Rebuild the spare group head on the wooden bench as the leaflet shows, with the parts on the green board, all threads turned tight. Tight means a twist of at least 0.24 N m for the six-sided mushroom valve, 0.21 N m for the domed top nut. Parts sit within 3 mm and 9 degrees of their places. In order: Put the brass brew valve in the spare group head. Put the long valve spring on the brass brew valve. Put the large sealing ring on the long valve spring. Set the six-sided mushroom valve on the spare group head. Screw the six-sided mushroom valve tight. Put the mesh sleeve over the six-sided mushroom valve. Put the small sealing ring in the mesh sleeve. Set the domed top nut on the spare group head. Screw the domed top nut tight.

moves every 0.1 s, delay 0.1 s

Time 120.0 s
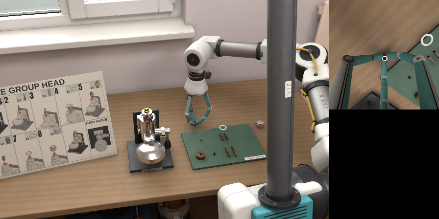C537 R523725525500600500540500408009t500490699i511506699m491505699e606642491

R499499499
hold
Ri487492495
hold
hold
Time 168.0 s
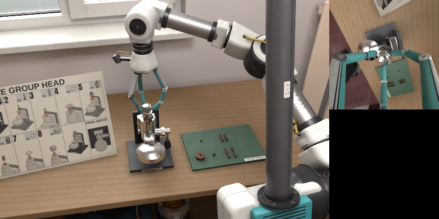C537 R481676484500600500555500584037t500475699i522512700m478512700e567628476

R499499499500427500500
R499499499500426500500
R500499499500426500500
R500500498500430500500
R500499498500449500500e498503502
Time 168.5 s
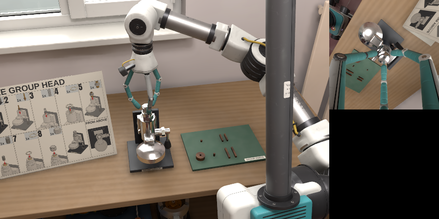C537 R481676484500600500459500591037t500475699i522512700m478512700e565631477

hold
R499499498500488500500
hold
R499500499
hold
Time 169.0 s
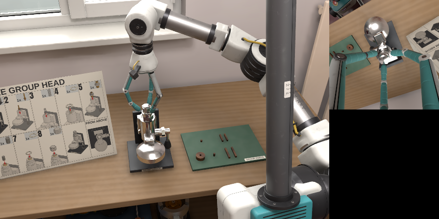C537 R481676484500600500430500572037t500475699i522512700m478512700e565631477

Rt500502500i497499500m504498500
R500499499500499500500t500505500i495498500m506497500
R500499499500498500500i495497500
R500499499500497500500t500505500i495497500m506497499
R500499498501497500500t500505500i495497500m506497499
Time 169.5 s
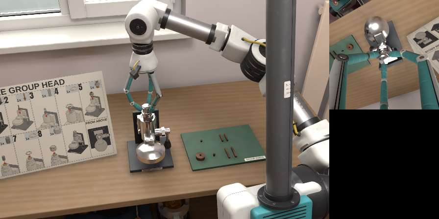C537 R481676484500600500429500571027t500479699i517510700m483509700e565632477

Rt500505500i499500499m501500499
R499499498500500500500t500506498i491495497m509495497
R499499499500502500500t500517493i476485489m525486489
R499499499500508500500t500528488i463477481m539477480
R499499499500526500500t500531486i460476478m541477477
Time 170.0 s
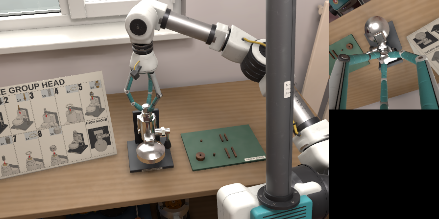C537 R481676484500600500429500570021t500483699i515509699m485508699e566632477

R499499498500546500500i460477478m540477478
R499499498500562500500t500530487
R499498498500570500500t500527489i463480481m536478481
R499498499500573500500t500530488i460478479m540476478
R499498499500574500500
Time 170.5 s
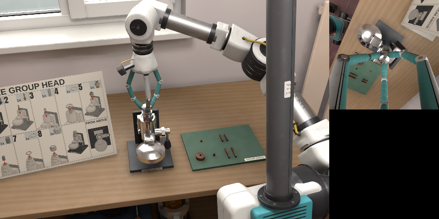C537 R481677484500600500489500599020t500484698i515508699m486509699e566630477

R499498499500574500500e500493496
R499499499500574500500
R499498499500574500500
R500499499500574500500
R500499499500574500500
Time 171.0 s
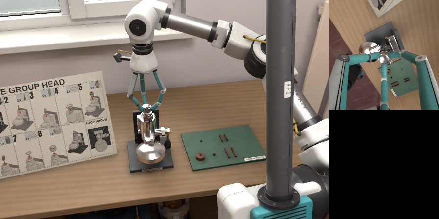C537 R481677484500600500578500563020t500484698i514509699m486509699e567627476

R500498499500574500500e502491495
R500498499500574500500
R500498499500574500500
R500499499500574500500
R500499498500574500500
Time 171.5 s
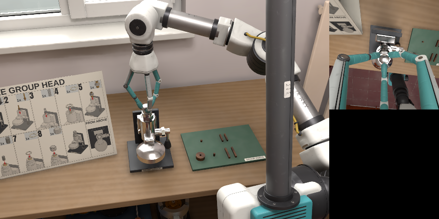C537 R481677484500600500595500468020t500484698i515508699m486509699e568624474

R500498498500574500500
R500498498500574500500e500489492
R500498498500574500500t500529488i459479478
R499498498500574500500
R500499498500574500500
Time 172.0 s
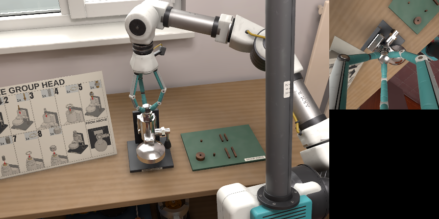C537 R481677484500600500524500403020t500484698i514509699m486508699e569619471

R499498498500574500500
R499498498500574500500
R499499498500574499500
R499498498500574500500e497488488
R499498498500570500500
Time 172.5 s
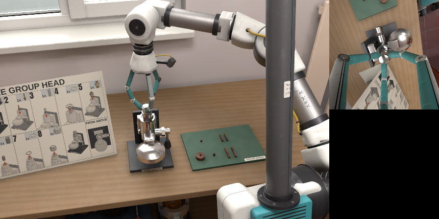C537 R481677484500600500431500428020t500484698i514509699m486508699e569615467

R499498498501552500500
hold
hold
R499498499500504500500
hold
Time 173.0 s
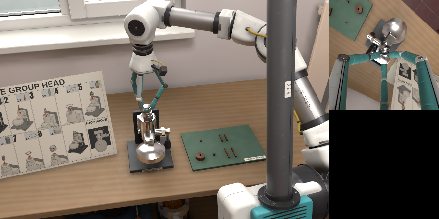C537 R481677484500600500403500475020t500484698i514509699m486508699e569611464

hold
Rt500522492i468483485m531482485
Rt500508497i489494496m511494496
R499498498500499500500t500499500i501500500m499500500
Rt500499500i501501500m499501500
R500499498500497500500t500499500i501501500m499501500
R500499499500492500500t500499500i501501500m499501500
R500500499500473499500t500496500i505503500m495503500
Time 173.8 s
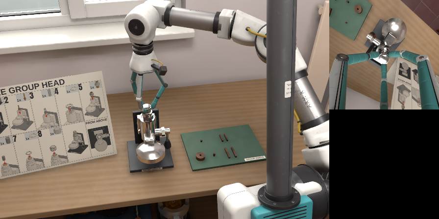C537 R481676484500600500403500474026t500480698i517510699m483509700e569611464

R500500499500452499500t500494501m495503500
R499500498501436500500t500496501
R500499498500429500500
R500499498500426500500
R500499499500425500500
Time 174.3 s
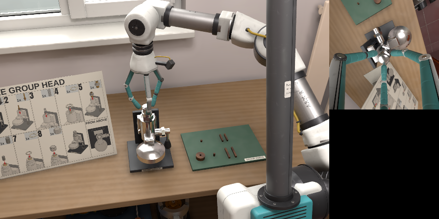C537 R481677484500600500435500424037t500475699i521512699m478512700e569615467

R499499499500424500500e498513509
R500499499501424500500
R499498499501424500500
R499499498501424500500
R499499499500424500500
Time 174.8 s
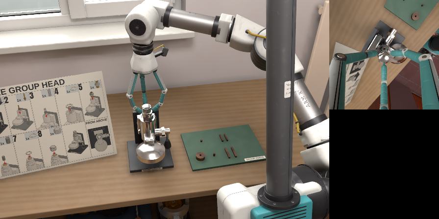C537 R481677484500600500532500405037t500475699i522512699m478512700e569619471

R500499499500424500500
R500499499500424500500
R500499498500424500500
R499500498500424500500e495511505
R499499498500424500500
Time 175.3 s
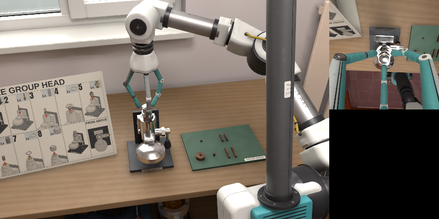C537 R481677484500600500598500479037t500475699i522512699m478512700e568624474

R499499498500423500500
R499499498500423500500
R500499499501424500500
R500499499501428500500
R500499499500447500500
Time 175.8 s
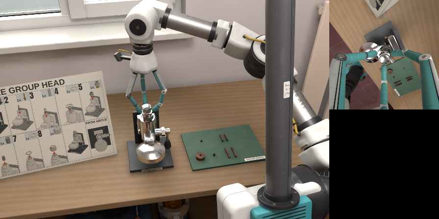C537 R481677484500600500568500574037t500475699i522512699m478512700e567628476

R500500499500469500500
hold
hold
hold
hold
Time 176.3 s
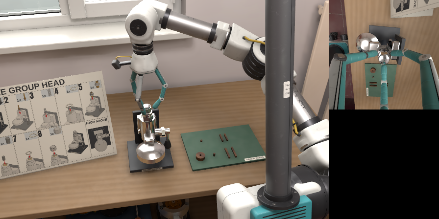C537 R481677484500600500527500596037t500475699i522512699m478512700e566630477

Rt500503500i498499500m503499500
R499499498500499500500t500505500i496498500m505498500
R499499498500498500500t500505500i496498500m505497500
Rt500505500i496498500m504497500
Rt500505500i496497500m504497500
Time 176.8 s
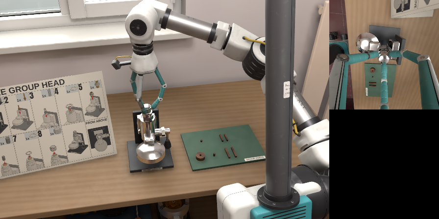C537 R481677484500600500526500597027t500480699i518510699m483510700e566630477

Rt500505500i496497500m501500500
R499499499500502500500t500502499i499499499m502499499
R500499499500507500500t500513495i484491493m517490493
R500499499500527500500t500522491i472484487m530482486
R500499499500547500500t500523491i472484487m530482486e500494497
R499498499500564500500m528482487
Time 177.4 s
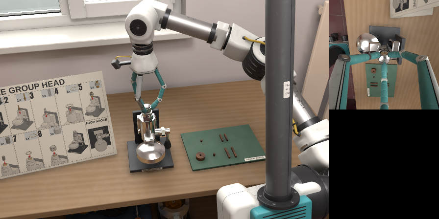C537 R481677484500600499533501594021t500484699i515508699m485509699e566630477

R500498499500572500500t500524491i470484487m530481486
R500499499500575500500t500525490i468483485m532480484
R500498499500575500500
R500498498500575499500
R500498498500576499500t500526490i466482484m533478483e500489492
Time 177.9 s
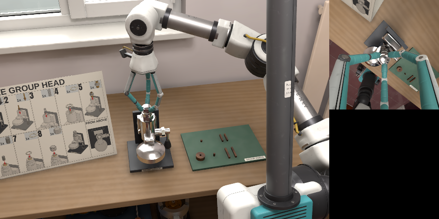C537 R481677484500600500595501530021t500484698i515508699m485509699e567626475

R500498498500576500500t500528489i464481483m535477482
R500498498500576500500t500531487i460479480m539475479
R500498498500576500500
R500498498500576500500m538475479
R500498498500576500500
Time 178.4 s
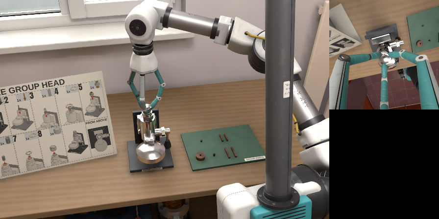C537 R481677485500600500575500434020t500484698i515508699m486509699e568622472

R500498498500576500500
R499498498500576500500
R499498497500576500500e498489490
R499498497500576500500
R499498498500572500500
